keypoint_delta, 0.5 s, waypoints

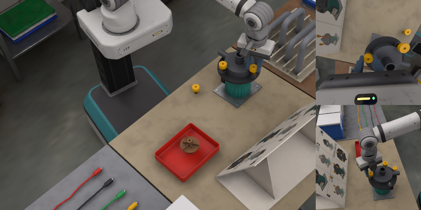R 217 1198 1089, 0 100 0, -89 0 46, 27. Camera 1368, -7 78 62, 100 9 0

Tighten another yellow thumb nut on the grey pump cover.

R500501500454499485546499514
